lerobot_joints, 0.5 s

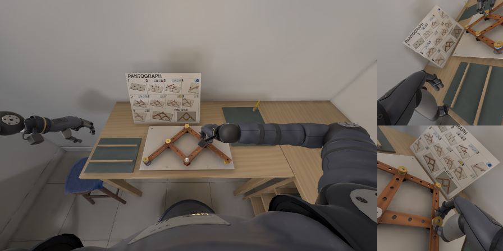R joints 58 54 -89 126 26 -64 69, 442 -150 73, -1 0 -100, 96 27 -1, 17, tips 15 31 124, 24 63 125, 7 65 124, -10 43 56, -22 42 50. L joints 100 80 -118 95 116 -41 -43, 501 413 152, 0 0 -100, -74 68 0, 41, tips 15 -19 124, 24 -75 125, 6 -75 125, -10 -40 65, -21 -39 59. Torso joints 738. Base. Head -9 53. Camera 123 -11 641, 60 -9 -80, -15 -99 0
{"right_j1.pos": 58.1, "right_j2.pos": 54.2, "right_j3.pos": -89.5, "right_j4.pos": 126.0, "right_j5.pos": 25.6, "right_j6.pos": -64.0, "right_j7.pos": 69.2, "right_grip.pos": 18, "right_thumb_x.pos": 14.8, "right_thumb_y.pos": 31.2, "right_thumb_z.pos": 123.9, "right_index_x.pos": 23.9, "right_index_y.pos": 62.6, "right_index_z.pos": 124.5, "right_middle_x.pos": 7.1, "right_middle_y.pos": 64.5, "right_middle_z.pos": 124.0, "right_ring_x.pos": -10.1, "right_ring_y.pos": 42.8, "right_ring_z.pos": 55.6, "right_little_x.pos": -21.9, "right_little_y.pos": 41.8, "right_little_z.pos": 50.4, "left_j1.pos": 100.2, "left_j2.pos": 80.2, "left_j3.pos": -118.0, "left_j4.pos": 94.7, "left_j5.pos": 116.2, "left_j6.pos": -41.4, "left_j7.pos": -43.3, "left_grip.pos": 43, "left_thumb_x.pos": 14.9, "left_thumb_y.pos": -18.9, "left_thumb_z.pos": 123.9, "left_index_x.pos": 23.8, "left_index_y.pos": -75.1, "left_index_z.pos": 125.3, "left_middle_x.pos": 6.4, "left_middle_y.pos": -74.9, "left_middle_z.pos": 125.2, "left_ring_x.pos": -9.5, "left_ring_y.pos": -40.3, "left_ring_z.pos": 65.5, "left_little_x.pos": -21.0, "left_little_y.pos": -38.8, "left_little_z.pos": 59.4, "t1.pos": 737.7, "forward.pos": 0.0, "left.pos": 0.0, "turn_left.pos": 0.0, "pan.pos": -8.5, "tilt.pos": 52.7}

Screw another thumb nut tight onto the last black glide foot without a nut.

{"right_j1.pos": 50.8, "right_j2.pos": 33.9, "right_j3.pos": -80.8, "right_j4.pos": 118.8, "right_j5.pos": 23.2, "right_j6.pos": -112.8, "right_j7.pos": 117.1, "right_grip.pos": 5, "right_thumb_x.pos": 15.0, "right_thumb_y.pos": 31.1, "right_thumb_z.pos": 123.9, "right_index_x.pos": 23.9, "right_index_y.pos": 62.7, "right_index_z.pos": 124.5, "right_middle_x.pos": 7.1, "right_middle_y.pos": 64.5, "right_middle_z.pos": 124.0, "right_ring_x.pos": -10.6, "right_ring_y.pos": 42.4, "right_ring_z.pos": 56.0, "right_little_x.pos": -21.2, "right_little_y.pos": 41.0, "right_little_z.pos": 51.2, "left_j1.pos": 100.3, "left_j2.pos": 80.2, "left_j3.pos": -117.9, "left_j4.pos": 94.8, "left_j5.pos": 116.1, "left_j6.pos": -41.5, "left_j7.pos": -43.1, "left_grip.pos": 43, "left_thumb_x.pos": 15.0, "left_thumb_y.pos": -18.7, "left_thumb_z.pos": 123.9, "left_index_x.pos": 23.8, "left_index_y.pos": -75.4, "left_index_z.pos": 125.2, "left_middle_x.pos": 6.4, "left_middle_y.pos": -75.0, "left_middle_z.pos": 125.1, "left_ring_x.pos": -9.6, "left_ring_y.pos": -40.3, "left_ring_z.pos": 65.2, "left_little_x.pos": -21.4, "left_little_y.pos": -39.5, "left_little_z.pos": 58.7, "t1.pos": 736.9, "forward.pos": -0.1, "left.pos": 0.0, "turn_left.pos": 0.0, "pan.pos": -8.5, "tilt.pos": 52.7}
